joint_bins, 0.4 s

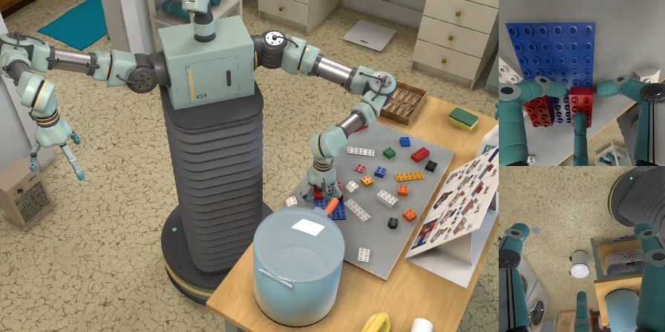R joints 7 114 8 109 -102 118 71, 318 -478 340, 0 0 -100, 0 100 0, 142, tips 0 -82 147, 71 41 147, -71 41 147. L joints 75 55 -92 119 -134 98 -40, 406 265 34, -1 0 -100, 25 -97 0, 42, tips 0 30 132, 26 -15 132, -22 -16 126. Torso joints 406. Base. Camera 1474 -263 1426, -66 18 -73, 28 96 -1

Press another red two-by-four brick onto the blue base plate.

125 129 131 127 129 127 129 255 128 128 128 128 128 128 128 128 128 126 128 127 126 128 125 127 81 128 128 128 128 128 128 126 129 129 128 128 128 128
